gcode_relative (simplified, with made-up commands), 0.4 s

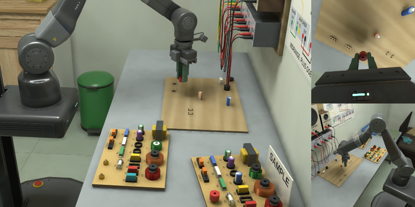R 572 141 93, 0 1 -100, 59 -81 0, 24. Base. Camera 565 -1333 735, -6 89 -46, 100 7 1

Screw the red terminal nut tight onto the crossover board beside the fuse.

G91 G1 X-45.1 Y-101.6 Z0.3 A0.1 B-0.2 C5.6 S18.6
